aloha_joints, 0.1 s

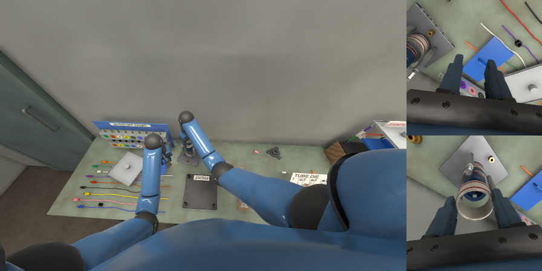R joints -22 31 75 0 -104 -10, 585 -13 187, 4 2 -100, -53 85 0, 57. L joints -12 9 109 0 -113 28, 481 134 189, 9 -1 -100, -28 96 -4, 36. Torso joints 785. Base. Camera 102 -14 902, 58 -11 -81, -19 -98 0
[-0.203, 0.150, 1.906, -0.004, -1.965, 0.487, 0.39, -0.381, 0.542, 1.309, 0.004, -1.808, -0.174, 0.61, 0.785, 0.000, 0.000, 0.000]

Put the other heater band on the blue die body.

[-0.202, 0.149, 1.906, -0.004, -1.965, 0.487, 0.39, -0.380, 0.529, 1.267, 0.008, -1.751, -0.179, 0.48, 0.785, 0.000, 0.000, 0.000]
